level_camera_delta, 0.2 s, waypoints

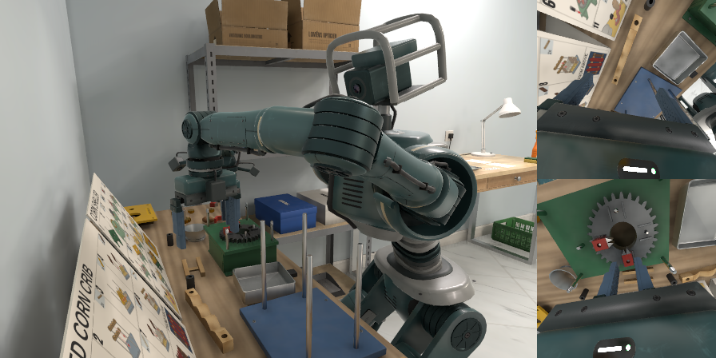R -124 325 941, 0 100 0, 42 0 -91, 28. L -122 253 643, 0 100 1, 76 0 64, 110. Base. Camera 455, 0 22 98, 100 2 0

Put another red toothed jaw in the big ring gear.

R496470516500516500500 L500500500 B500500500
